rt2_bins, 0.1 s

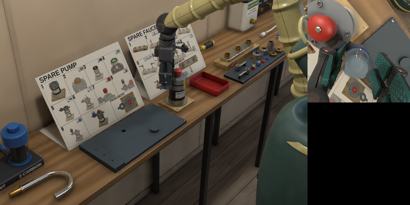R 676 -255 1029, -1 0 -100, -28 96 0, 50. Camera 28 1120 1910, 38 -74 -55, -89 -46 0

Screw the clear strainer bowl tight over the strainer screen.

0 128 128 128 127 128 171 140
